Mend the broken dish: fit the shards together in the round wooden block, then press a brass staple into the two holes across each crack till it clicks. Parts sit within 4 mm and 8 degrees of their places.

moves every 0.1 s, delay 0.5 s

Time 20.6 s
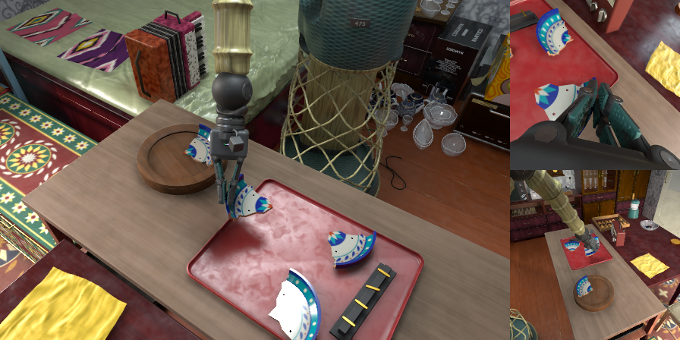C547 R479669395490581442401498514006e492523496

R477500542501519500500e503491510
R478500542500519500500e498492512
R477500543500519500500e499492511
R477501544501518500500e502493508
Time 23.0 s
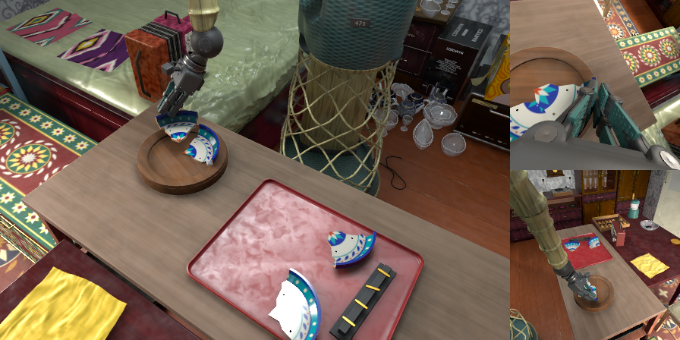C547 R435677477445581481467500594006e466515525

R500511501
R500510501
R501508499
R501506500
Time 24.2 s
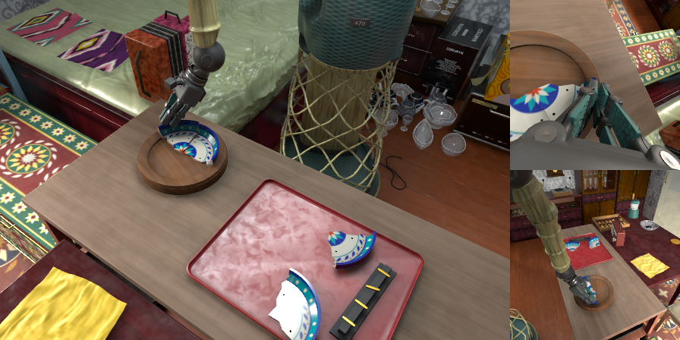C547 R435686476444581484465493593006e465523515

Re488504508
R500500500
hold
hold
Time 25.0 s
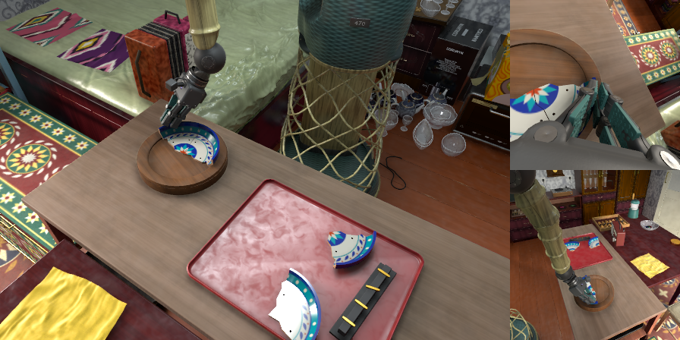C547 R436687476444581484465494593006e461524517

R501498501
R501492500
R502485499
R509478494500499500500
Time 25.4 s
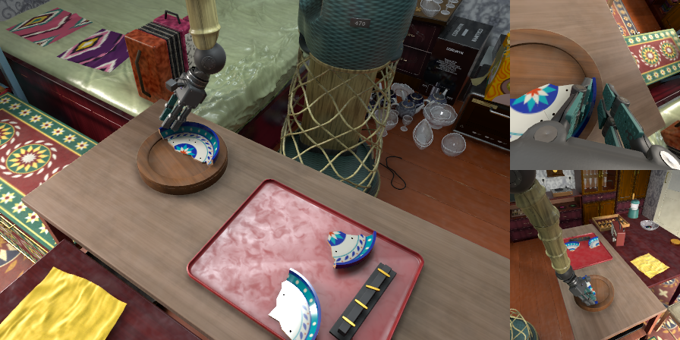C547 R436687476444581484465494593028e461524517

R518475488499497501500
R530479479499496502500e531484494
R539487473499495502500e534491483
R544495468499494502500e532497477
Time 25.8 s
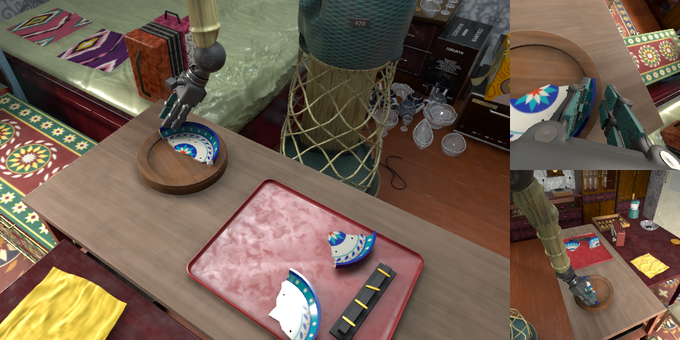C547 R436684476444581484464494593028e463522518

R545499468498494502500e528502476
R544500469498494501500e527504477
R545500469498493501500e528504478
R545500468497492502500e528504478
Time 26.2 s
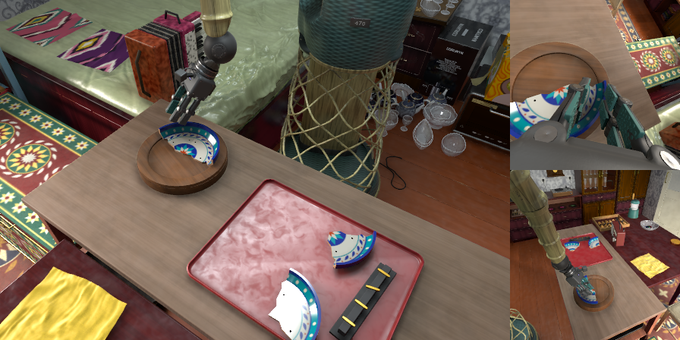C547 R448675468443580479459495591028e476515516

R545500468497492502500e528505479
R544500468497493502500e529505481
R544500469497493502500e529506483
R545500468497492501500e529506484
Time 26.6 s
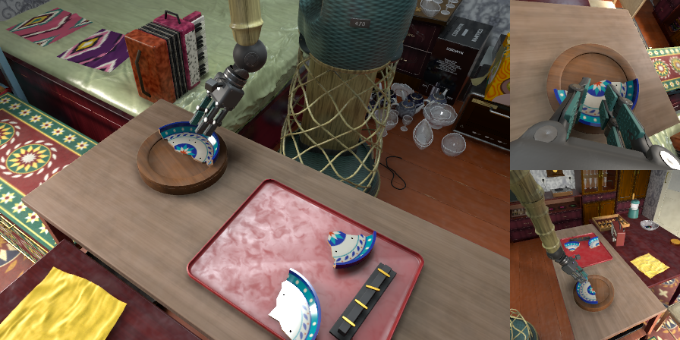C547 R467675454443577472451496587028e489516505

R545500468497492501500e529506485
R544500469497492501500e528507485
R544499469497492502500e528507487
R545499468497491502500e528508487
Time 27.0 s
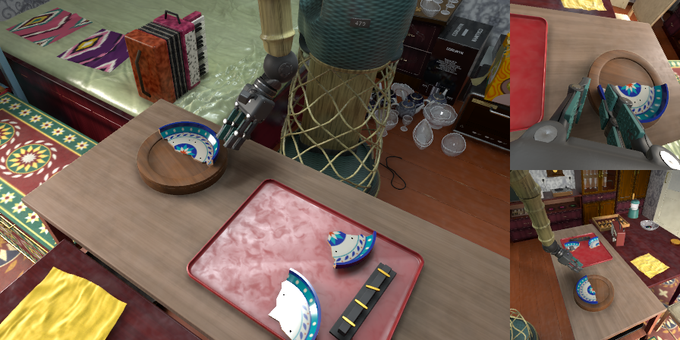C547 R487675440444574463442497582028e503519496

R545500469497491501500e528509488
R544500469496492501500e527509489
R545500468496492501500e526510489
R545500468497492501500e525510490
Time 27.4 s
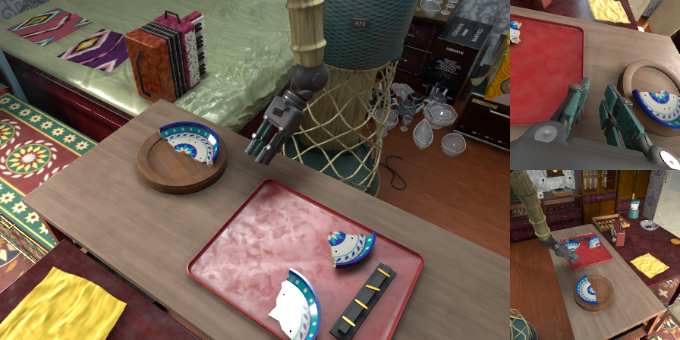C547 R506675426447571453433499574028e516522489

R544499469497493501500e521511490
R545500469497493500500e502517486
R544500469497493500500e500518486
R543500468497493500500e509517487
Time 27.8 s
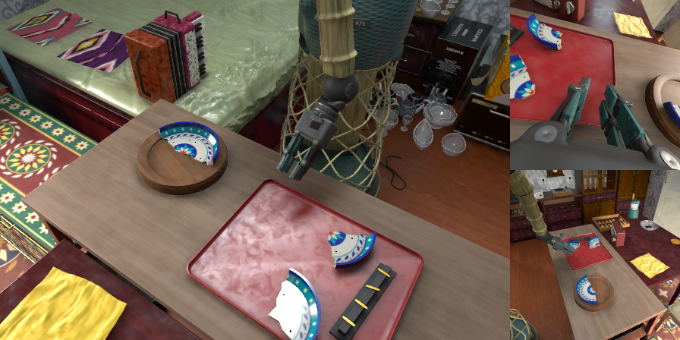C547 R526675412452567444424500566028e529526484

R545501468497493501500e501522484
R545503468497493501500e501525482
R538508469497494500500e512524485
R528512473497495500500e508524485
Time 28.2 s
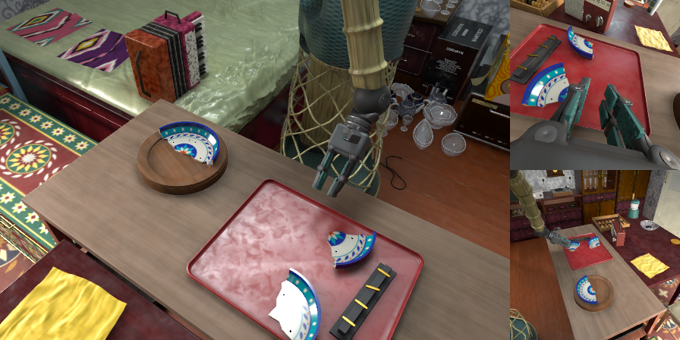C547 R545675398457564437418502558028e534532479

R520517479498496500500e491530481
R507516487e486525485
R498513493
R498506498499499500500
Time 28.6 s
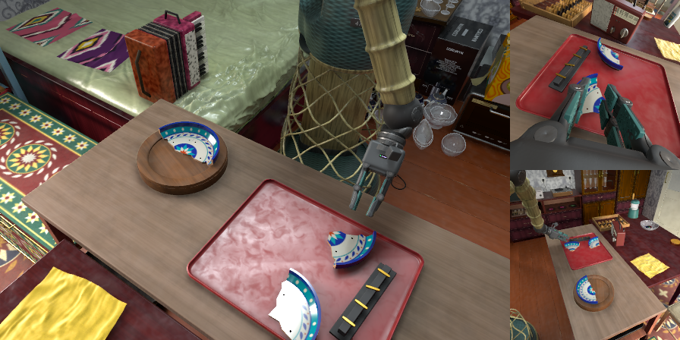C547 R564677384462562431413503550028e538542472

hold
hold
R499501500
hold
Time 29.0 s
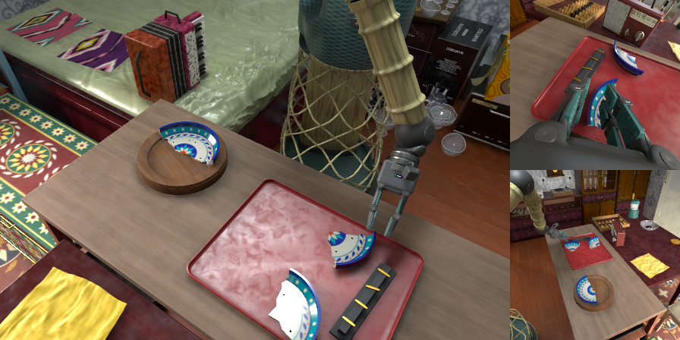C547 R568683377464561429412503547028e535552466

hold
R499504499
R497508497
R497514497
